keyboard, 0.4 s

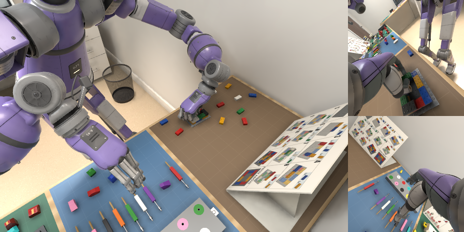R -140 430 231, 0 100 0, 85 0 -52, 96, tips 15 -12 123, 21 106 124, 4 106 125, -13 107 122. L 42 643 558, 1 100 -2, 85 0 53, 4, tips 18 -33 106, 19 -59 108, 7 -45 63, -10 -42 56. Base. Camera 655, -3 75 67, 100 4 0

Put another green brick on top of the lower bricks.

L> r6 x4
